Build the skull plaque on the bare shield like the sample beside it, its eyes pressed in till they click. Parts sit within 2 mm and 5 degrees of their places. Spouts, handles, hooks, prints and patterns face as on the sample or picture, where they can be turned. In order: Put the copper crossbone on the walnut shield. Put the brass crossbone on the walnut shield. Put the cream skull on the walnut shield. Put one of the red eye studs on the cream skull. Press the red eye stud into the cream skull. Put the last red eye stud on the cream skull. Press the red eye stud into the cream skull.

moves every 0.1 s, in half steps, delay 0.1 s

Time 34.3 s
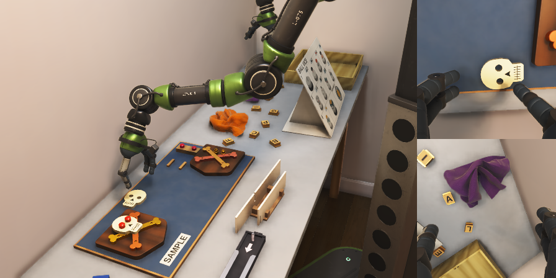C530 R550644705480595523437469571126t500425646i512574647m488574647e608573640 L438683519501600500438501422072t500545646i512457647m488456647e533608523

L478516479500564503500
L485512487500546503500
L493510493
L500510497
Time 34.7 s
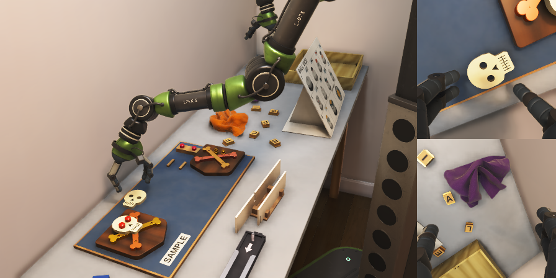C530 R550644704480595523437469571126t500425646i512574647m488574647e608573640 L434686516500600500415500447072t500545646i512457647m488456647e533609521

L503506500500504500500
hold
L503500500
hold
hold
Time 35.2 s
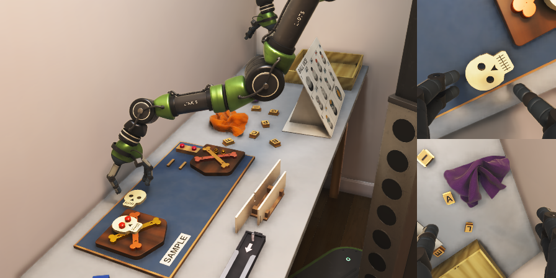C530 R550644705480595523437469571126t500425646i512574647m488574647e608573640 L434687516500600500413500450072t500545646i512457647m488456647e533608521

hold
L504508499
L506518500500498500500
L507528499
L507532499500496500500
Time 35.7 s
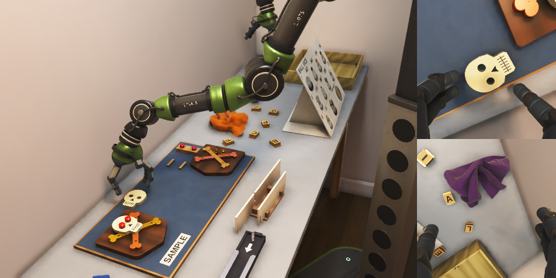C530 R550644704480595523437469571126t500425646i512574647m488574647e608573640 L434689516500600500414500450072t500545646i512457647m488456647e533608521

L506532500
L503528500
L503524500
L503518500
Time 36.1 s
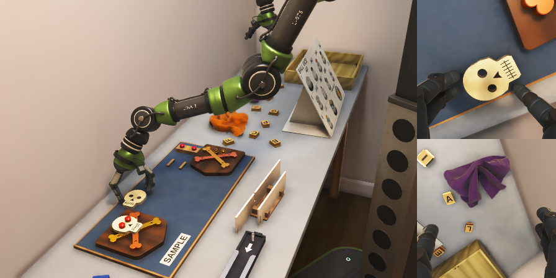C530 R550644704480595523437469571126t500425646i512574647m488574647e608573640 L435694516501600500414500448072t500545646i512457647m488456647e531608521

L503514500
hold
L503504500
hold
